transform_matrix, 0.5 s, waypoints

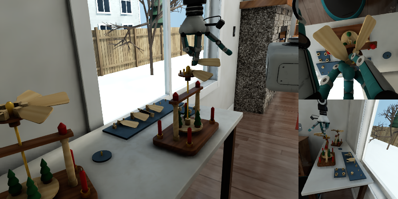R 399 -51 314, 0 0 -100, 94 33 0, 90, tips 0 -124 123, 14 -4 151, -8 -10 124, 13 -17 93, -11 -3 149. Base. Camera 178 709 423, 46 -83 -31, -88 -47 -5
matrix: -0.333 0.943 0.000 0.399 0.943 0.333 0.001 -0.051 0.001 0.000 -1.000 0.314; gripper: 0.090; thumb: 0.000 -0.124 0.123; index: 0.014 -0.004 0.151; middle: -0.008 -0.010 0.124; ring: 0.013 -0.017 0.093; little: -0.011 -0.003 0.149
base: 0.000 0.000 0.000

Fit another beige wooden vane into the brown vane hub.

matrix: -0.353 0.936 -0.007 0.393 0.936 0.353 -0.007 -0.055 -0.004 -0.009 -1.000 0.305; index: 0.002 -0.003 0.146; little: 0.001 -0.001 0.143
